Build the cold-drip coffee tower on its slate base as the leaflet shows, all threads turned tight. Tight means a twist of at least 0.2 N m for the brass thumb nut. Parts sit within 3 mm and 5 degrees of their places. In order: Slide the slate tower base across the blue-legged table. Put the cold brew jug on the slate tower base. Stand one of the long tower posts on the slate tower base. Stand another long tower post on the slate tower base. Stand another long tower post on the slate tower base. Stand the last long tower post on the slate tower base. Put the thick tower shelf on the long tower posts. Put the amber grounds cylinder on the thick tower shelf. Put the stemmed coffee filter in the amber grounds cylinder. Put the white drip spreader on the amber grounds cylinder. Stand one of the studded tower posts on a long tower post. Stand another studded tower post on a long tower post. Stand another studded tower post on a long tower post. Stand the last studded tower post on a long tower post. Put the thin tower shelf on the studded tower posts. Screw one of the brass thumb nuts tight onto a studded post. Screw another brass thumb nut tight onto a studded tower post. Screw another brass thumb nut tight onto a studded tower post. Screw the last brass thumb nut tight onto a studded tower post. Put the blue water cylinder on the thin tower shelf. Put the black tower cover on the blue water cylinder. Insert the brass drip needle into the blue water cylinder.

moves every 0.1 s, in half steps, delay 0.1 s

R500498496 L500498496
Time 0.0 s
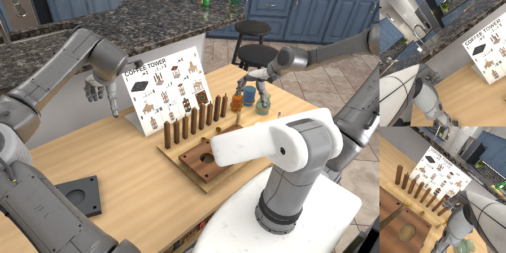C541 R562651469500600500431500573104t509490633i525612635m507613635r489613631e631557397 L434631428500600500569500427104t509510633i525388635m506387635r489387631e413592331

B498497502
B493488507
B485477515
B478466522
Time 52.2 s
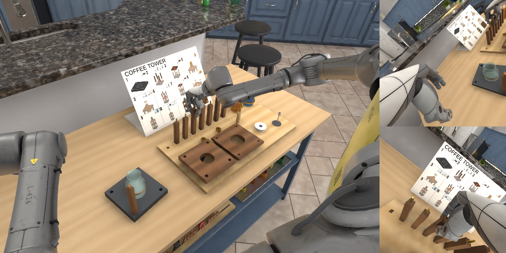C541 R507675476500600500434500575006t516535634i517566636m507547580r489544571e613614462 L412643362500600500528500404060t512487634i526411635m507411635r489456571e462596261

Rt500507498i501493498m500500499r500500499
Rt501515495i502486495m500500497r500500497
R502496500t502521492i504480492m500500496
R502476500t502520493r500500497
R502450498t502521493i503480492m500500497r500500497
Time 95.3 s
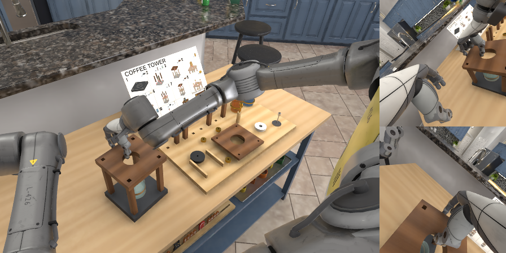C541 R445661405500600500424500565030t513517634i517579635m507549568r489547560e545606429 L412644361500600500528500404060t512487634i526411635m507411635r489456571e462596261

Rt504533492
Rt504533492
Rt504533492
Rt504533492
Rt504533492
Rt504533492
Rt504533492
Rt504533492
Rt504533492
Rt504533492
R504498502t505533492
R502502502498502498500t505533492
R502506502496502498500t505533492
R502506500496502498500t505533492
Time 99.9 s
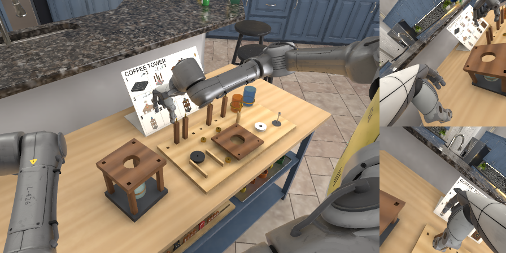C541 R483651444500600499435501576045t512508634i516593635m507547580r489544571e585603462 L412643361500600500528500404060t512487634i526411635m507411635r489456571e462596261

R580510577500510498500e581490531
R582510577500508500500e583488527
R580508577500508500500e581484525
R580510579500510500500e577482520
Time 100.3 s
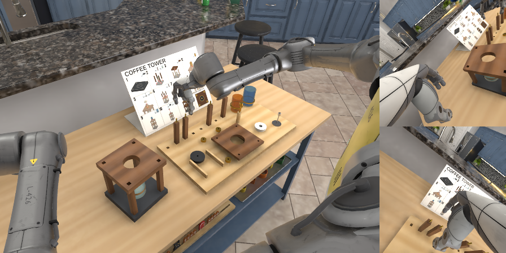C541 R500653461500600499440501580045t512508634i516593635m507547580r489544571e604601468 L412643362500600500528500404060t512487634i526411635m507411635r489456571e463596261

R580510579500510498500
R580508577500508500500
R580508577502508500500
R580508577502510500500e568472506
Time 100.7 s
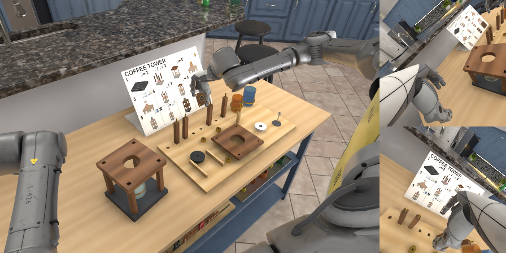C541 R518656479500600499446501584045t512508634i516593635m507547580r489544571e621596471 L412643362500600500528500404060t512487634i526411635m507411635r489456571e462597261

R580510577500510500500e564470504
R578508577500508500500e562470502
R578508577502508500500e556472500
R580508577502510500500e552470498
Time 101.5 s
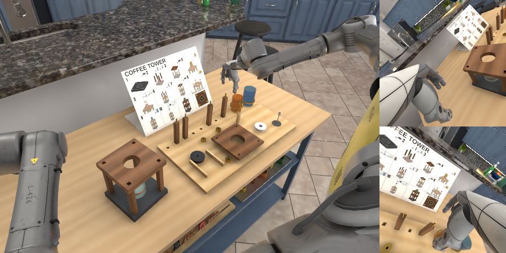C541 R549660510500600499457501590045t512508634i517593635m507547580r489544571e646583470 L412643362500600500528500404060t512487634i526411635m507411635r489456571e462596261

R560548558502508500500
R541562537
R521564519e492538494
R510552504e488532496
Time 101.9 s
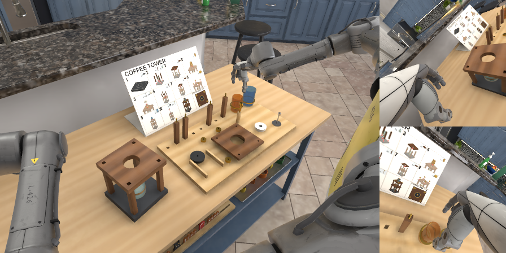C541 R560673522500600499461501592045t512508634i517594635m507547580r489544571e648588468 L412643362500600500528500404060t512487634i526411635m507411635r489456571e462596261

R502532498
R500514496
hold
hold
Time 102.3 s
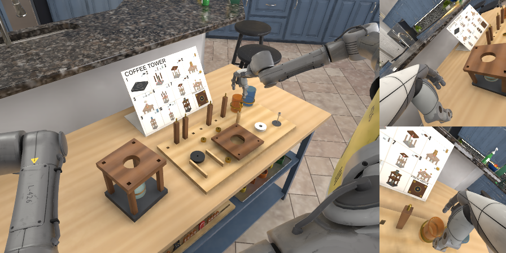C541 R560678522500600500461500592045t512508634i517594635m507547580r489544571e647591468 L412643362500600500528500404060t512487634i526411635m507411635r489456571e462596261

hold
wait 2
R498496494
hold
hold
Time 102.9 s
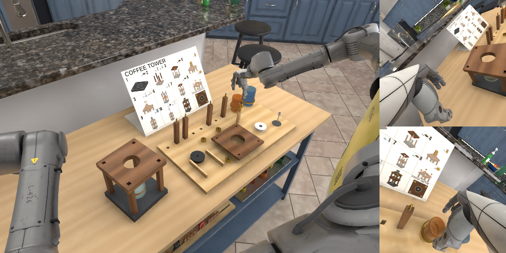C541 R560678521500600500461500592045t512508634i517594635m507547580r489544571e647591468 L412643362500600500528500404060t512487634i526411635m507411635r489456571e462596261

R500498498
hold
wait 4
R502516498
R504534500i500498500
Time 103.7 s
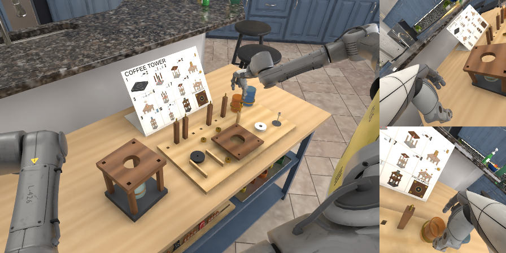C541 R560679521500600500461500592045t512508634i517594635m507547580r489544571e647592467 L412643362500600500528500404060t512487634i526411635m507411635r489456571e462596261

R504540498t501503500i500495500
R504532498i500495500
R502518498i500495500
Rt501502500i500495500
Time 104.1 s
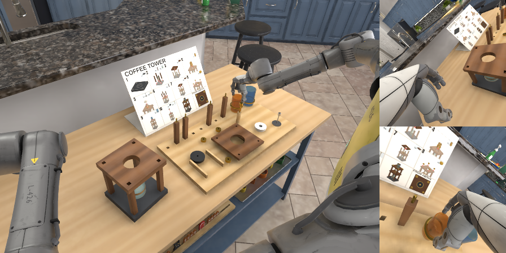C541 R560686522500600500461500592040t512511634i517588635m507547580r489544571e645597466 L412643362500600500528500404060t512487634i526411635m507411635r489456571e462596261

Rt501502500i500495500
Ri500495500
Rt501502500i500495500
Rt501503500i500495500
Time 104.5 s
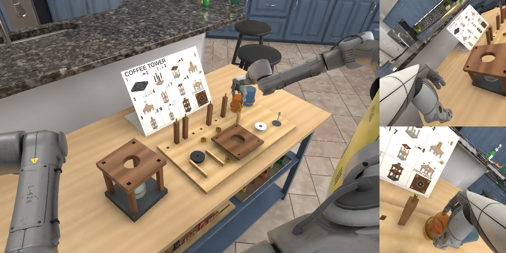C541 R560686521500600500461500592035t512513634i517582635m507547580r489544571e645597466 L412643362500600500528500404060t512487634i526411635m507411635r489456571e462596261

Ri500495500
Rt500499500i500499500
Rt500508499i501491498m500500499r500500499
Rt501516498i502484496m500500496r500500497
R502494498t501522497i502479495
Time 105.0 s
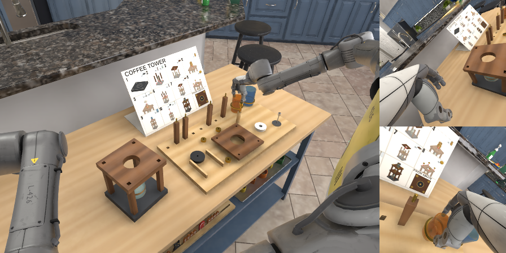C541 R560686521500600500461500592032t513514634i517579635m507547579r489544570e645597466 L412643362500600500528500404060t512487634i526411635m507411635r489456571e462596261

R502472498t501521497i502481496m500500496r500500497
R500446498t501523496i502479495m500500497r500500497
R500422498t501523496m500500497r500500497
R502408498t501522497m500500497r500500497
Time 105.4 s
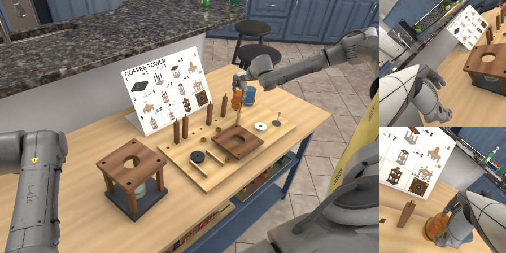C541 R560677522500600500461500592031t513515634i517578635m507547574r489544566e648591467 L412643362500600500528500404060t512487634i526411635m507411635r489456571e462596261

R500402498t501522497m500500497r500501497e510434512
R500404496t501522497m500500497r500501497e508436510
R494406488t501522496m500500497r500501497e504442508
R485410478t501522496m500501497e500450506
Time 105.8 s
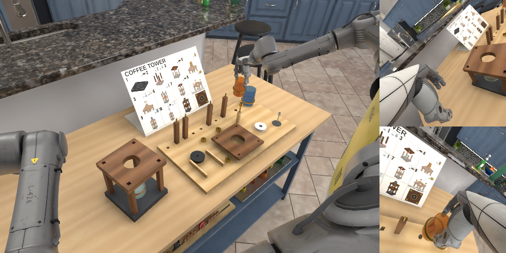C541 R560657521500600500461499592031t513515634i516578635m507547570r489545562e651577469 L412643362500600500528500404060t512487634i526411635m507411635r489456571e462596261

R471422463498494500500t501522496r500501498e490462508
R460440449498486500500t501522497m500501499
R446460432500478500500t501522497r499501499
R435472420500474500500t501522496
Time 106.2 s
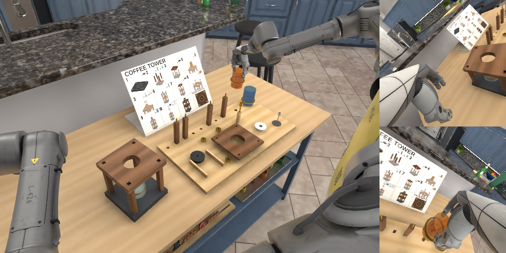C541 R552645511500600500453500588032t513515634i516578635m507548568r489546560e650571470 L412643362500600500528500404060t512487634i526411635m507411635r489456571e462596261

R429480412500474500500t501522496
R427482410498474500500t501522496
R427482410498476500500t501522496
R429482410500476500500t501522496e442526510
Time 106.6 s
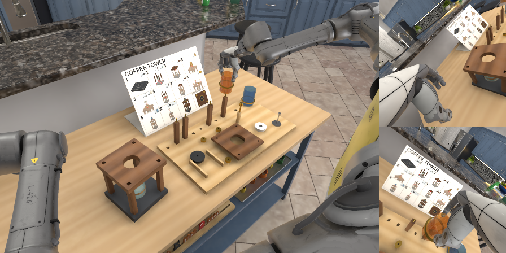C541 R536641493500600500437500578032t513515634i516578635m507548568r488546560e642577472 L412643362500600500528500404060t512487634i526411635m507411635r489456571e462596261

R429482410500476500500t501522496e438522510
R427482410500474500500t501522496
R427482410498474500500t501522497
R427482410498476500500t501522497
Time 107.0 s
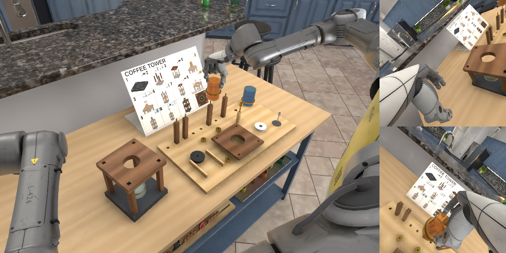C541 R520638474500600500424500565032t513515634i516578635m507548568r488546560e628582474 L412643362500600500528500404060t512487634i526411635m507411635r489456571e462596261

R429482410500476500500t501522496
R429482412500476502500t501522496e416518497
R429482412500476502500t501522496
R429482412498476500500t501522496
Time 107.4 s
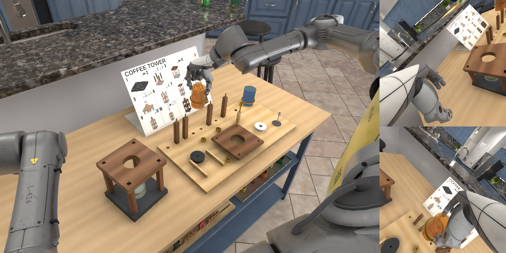C541 R505635456500600500414500551032t513515634i516578635m507548568r488546560e612586473 L412643362500600500528500404060t512487634i526411635m507411635r489456571e462596261

R429482410498474500500t501522496
R429480412500474502500t501522496
R431482412500476502500t501522496e407504477
R431482412500476502500t500522496
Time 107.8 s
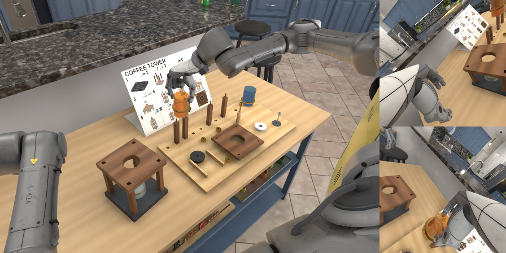C541 R489631437500600500406500535032t513515634i516578635m507548568r488546560e593588470 L412644362500600500528500404060t512487634i526411635m507411635r489456571e462596261

R429480410500476502500t500522496
R429482412500476500500t500522496
R431482414500476500500t500522496
R431482414498476502500t500522496e415490457
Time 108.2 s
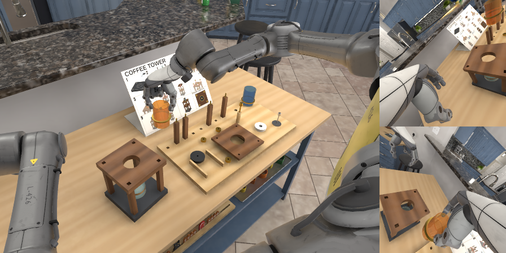C541 R474628418501600500402501517032t513515634i516578635m507548568r488546560e573588462 L412644361500600500528500404060t512487634i526411635m507411635r489456571e462596261

R435484416498474502500t500522496
R439490420500472502500t500522496
R446508430500476502500t500522496
R454532442500484502500t500522496
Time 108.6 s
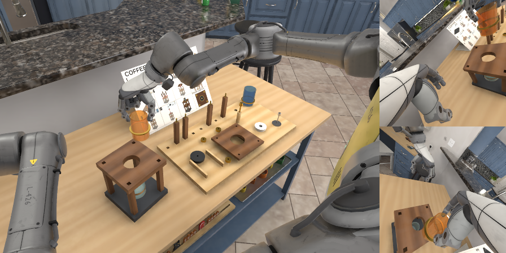C541 R460627401501600500400501498032t513515634i516578635m507548568r488546560e558586453 L412644361500600500528500404060t512487634i526411635m507411635r489456571e463596261

R469554461t500522496
R485568479t500522496
R498562496t500522496
R504544502t500522496e504526492
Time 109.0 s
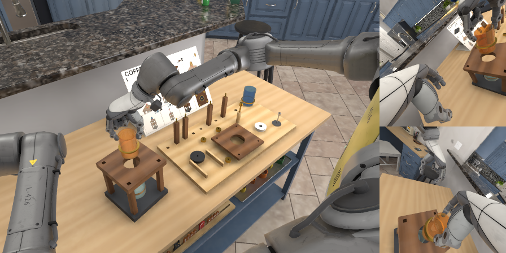C541 R454641396501600500400501495032t513515634i516578635m507548568r488546560e554594446 L412644361500600500528500404060t512487634i526411635m507411635r489456571e462596261

R506520502t500522496e502510498
Rt500522496
Rt500522496
Rt500522496
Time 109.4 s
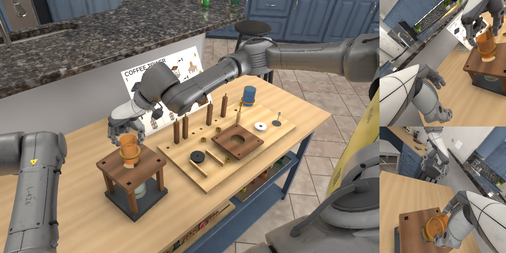C541 R455643396500600500400500496032t513515634i516578635m507548568r488546560e555595446 L412644361500600500528500404060t512487634i526411635m507411635r489456571e462597261

Rt500522496
Rt500522496
R504498502t500522496
R506498504t500522496
R506498504t500522496
Rt500522496
